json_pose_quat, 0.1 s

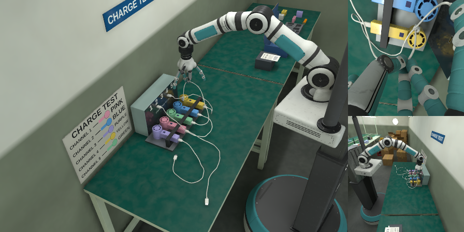R 720 134 200, 0 0 -100, 88 -48 0, 0, tips 0 -8 148, 89 -29 145, 6 2 150, -5 2 149, -89 -29 145. Base. Camera -248 1257 1218, 53 -54 -65, -75 -65 -7
{"arm": {"position": [0.720, 0.134, 0.200], "rotation": [0.001, 0.861, 0.509, 0.002], "gripper": 0.000, "thumb": [0.000, -0.008, 0.148], "index": [0.089, -0.029, 0.145], "middle": [0.006, 0.002, 0.150], "ring": [-0.005, 0.002, 0.149], "little": [-0.089, -0.029, 0.145]}, "base": [0.000, 0.000, 0.000]}

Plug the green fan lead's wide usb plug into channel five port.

{"arm": {"position": [0.723, 0.131, 0.219], "rotation": [0.001, 0.865, 0.501, 0.001], "gripper": 0.006, "thumb": [0.000, 0.007, 0.138], "middle": [-0.006, -0.010, 0.141], "ring": [0.006, -0.008, 0.142]}}
